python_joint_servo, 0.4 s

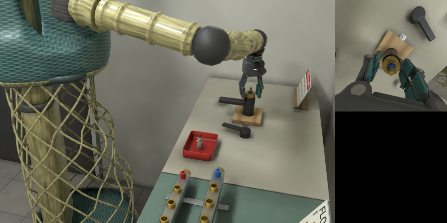R joints 81 40 82 96 81 77 154, 767 -155 123, 0 0 -100, -99 11 0, 56. Torso joints 845. Base. Camera 203 -1614 842, 12 87 -47, 99 -14 0
arm.servo_j([1.409, 0.699, 1.428, 1.676, 1.416, 1.339, 2.685])
arm.gripper.move(0.056)
torso.move(0.845)
base.move(0.000, 0.000, 0.000)

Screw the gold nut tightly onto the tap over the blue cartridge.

arm.servo_j([1.412, 0.696, 1.424, 1.676, 1.414, 1.344, 2.469])
